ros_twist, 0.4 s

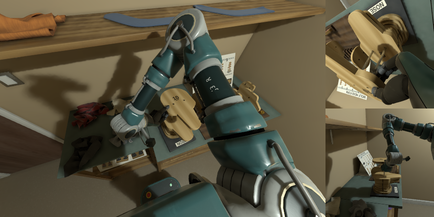R 404 -153 302, 43 -90 8, 3 -7 -100, 11, tips 14 33 125, 23 58 126, 6 58 125, -10 43 56, -22 42 51. Base. Head -20 53. Camera 124 -27 725, 56 -20 -80, -34 -94 0

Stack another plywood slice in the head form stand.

twist: {linear: {x: -0.002, y: -0.002, z: -0.031}, angular: {x: 0.02, y: 0.01, z: -0.02}}
gripper: {position: 0.000}
thumb: {thumb_x: 0.000, thumb_y: 0.000, thumb_z: 0.000}
index: {index_x: 0.000, index_y: 0.000, index_z: 0.000}
middle: {middle_x: 0.000, middle_y: 0.000, middle_z: 0.000}
ring: {ring_x: 0.000, ring_y: 0.000, ring_z: 0.000}
little: {little_x: 0.000, little_y: 0.000, little_z: 0.000}
cmd_vel: {linear: {x: 0.000, y: 0.000}, angular: {z: 0.000}}
head: {pan: 0.00, tilt: 0.00}
